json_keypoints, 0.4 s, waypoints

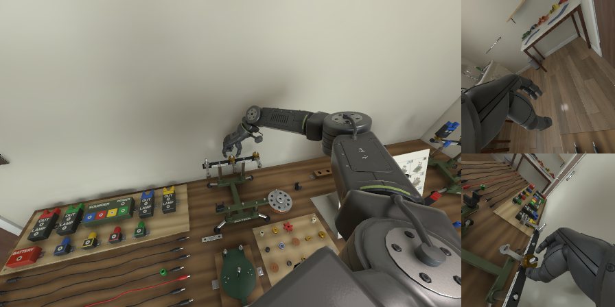R 581 -313 1033, -1 0 -100, 43 90 0, 21, tips 13 16 104, 12 63 106, 5 37 62, -8 34 55, -18 33 50. L 471 685 1109, -1 0 -100, 8 -100 0, 44, tips 12 -11 105, 20 -67 105, 6 -68 105, -8 -34 55, -18 -33 50. Base. Head -30 43. Camera 127 -41 1541, 63 -37 -69, -51 -86 0
{"right": {"points": [581.5, -312.9, 1152.5, 572.1, -331.1, 1032.6, 589.5, -294.4, 1032.5], "thumb": [13.0, 16.4, 104.2], "index": [12.5, 62.5, 105.6], "middle": [5.4, 36.8, 62.0], "ring": [-8.4, 33.9, 55.2], "little": [-17.9, 32.8, 49.9]}, "left": {"points": [471.9, 685.2, 1228.5, 473.2, 653.4, 1108.4, 468.0, 717.4, 1108.6], "thumb": [12.4, -10.8, 104.6], "index": [20.3, -67.2, 105.1], "middle": [5.7, -67.9, 104.9], "ring": [-7.9, -33.7, 55.1], "little": [-18.1, -33.2, 49.8]}, "base": [0.0, 0.0, 0.000], "head": [-0.531, 0.752]}

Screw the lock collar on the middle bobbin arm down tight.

{"right": {"points": [581.2, -313.0, 1140.2, 572.5, -331.6, 1020.2, 590.1, -294.8, 1020.1], "thumb": [13.1, 16.3, 104.2], "index": [12.6, 62.3, 104.9], "middle": [5.4, 36.7, 61.7], "ring": [-8.4, 34.0, 54.7], "little": [-17.8, 32.8, 49.4]}, "left": {"points": [470.0, 685.0, 1229.3, 471.4, 653.0, 1109.3, 466.2, 717.2, 1109.4], "thumb": [12.5, -10.9, 104.6], "index": [20.3, -67.4, 105.1], "middle": [5.7, -68.0, 104.8], "ring": [-7.9, -33.7, 54.6], "little": [-18.0, -33.3, 49.8]}, "head": [-0.530, 0.752]}
